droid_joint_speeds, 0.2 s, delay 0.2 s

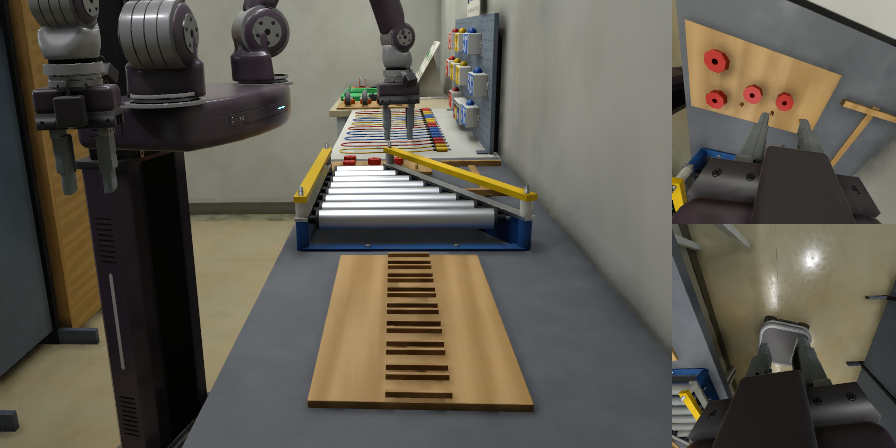R joints 81 -2 36 121 0 25 -14, 101 -443 148, 0 0 -100, -92 -40 0, 40. L joints 41 16 39 104 2 22 68, 309 397 86, 1 -1 -100, 93 36 0, 42. Torso joints 707. Base. Camera 674 -1123 325, -32 91 -28, 95 32 -3

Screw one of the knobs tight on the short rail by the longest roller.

[0.00, 0.00, 0.00, 0.00, 0.00, 0.00, 0.00, 0.57, 0.02, 0.04, 0.01, -0.02, 0.00, -0.03, -0.03, 0.55, 0.000, 0.000, 0.000, 0.00]
